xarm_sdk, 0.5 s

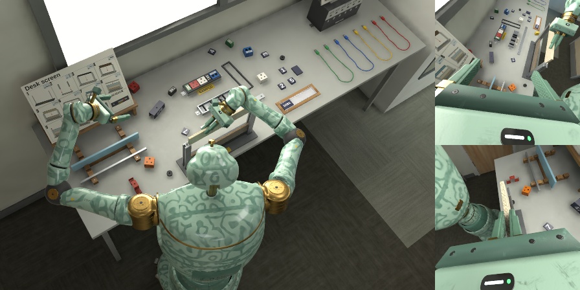R 462 -43 1024, -33 69 -64, 90 43 -1, 9. L 518 309 1172, 45 -65 -61, -82 -57 0, 110. Base. Camera -433 164 2642, 45 -13 -88, -15 -99 8
right.set_servo_cartesian([462.5, -42.6, 1024.5, -179.0, -49.9, 114.4])
right.set_gripper_position(73)
left.set_servo_cartesian([518.4, 309.2, 1172.0, 179.9, -52.1, -54.8])
left.set_gripper_position(850)
base.move(0.0, 0.0, 0.0)

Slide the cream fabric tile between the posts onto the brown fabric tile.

right.set_servo_cartesian([462.4, -44.2, 1016.1, -179.5, -50.7, 114.8])
right.set_gripper_position(4)
left.set_servo_cartesian([518.6, 309.0, 1171.9, 179.9, -52.1, -54.8])
base.move(-0.2, 0.0, 0.0)
